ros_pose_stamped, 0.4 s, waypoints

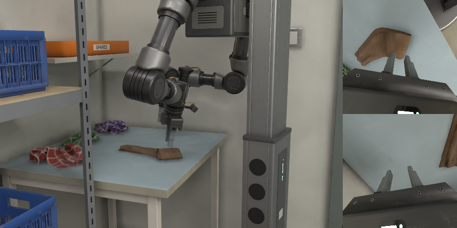R 424 -127 882, 17 3 -98, -16 99 0, 42. L 224 137 858, 26 -13 -96, -69 67 -28, 25. Base. Camera -557 1398 1236, 51 -84 -18, -85 -52 -1
right_pose: {position: {x: 0.4238, y: -0.1275, z: 0.8816}, orientation: {x: -0.079, y: 0.993, z: 0.006, w: 0.088}}
right_gripper: {position: 0.0424}
left_pose: {position: {x: 0.2235, y: 0.1375, z: 0.8579}, orientation: {x: -0.388, y: 0.910, z: -0.113, w: 0.094}}
left_gripper: {position: 0.0255}
base: {forward: 0.0000, left: 0.0000, turn_left: 0.000}

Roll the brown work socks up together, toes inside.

right_pose: {position: {x: 0.4241, y: -0.1275, z: 0.8814}, orientation: {x: -0.079, y: 0.993, z: 0.006, w: 0.088}}
left_pose: {position: {x: 0.2152, y: 0.1335, z: 0.8280}, orientation: {x: -0.384, y: 0.898, z: -0.180, w: 0.115}}
left_gripper: {position: 0.0425}
base: {forward: 0.0001, left: 0.0000, turn_left: 0.000}
